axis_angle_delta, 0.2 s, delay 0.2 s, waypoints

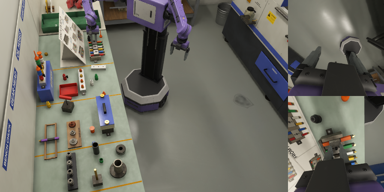R 424 -282 77, 0 0 -100, -64 76 1, 24. L 380 431 246, 0 0 -100, 0 -100 0, 94. Base. Camera 1646 858 1351, -57 -30 -76, -52 85 6

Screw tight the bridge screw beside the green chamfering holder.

right position: 0.0 0.0 -0.1; rotation: 0.00 0.00 1.00 28.0
left position: 0.0 0.0 0.0
base: 0.0 0.0 0.0
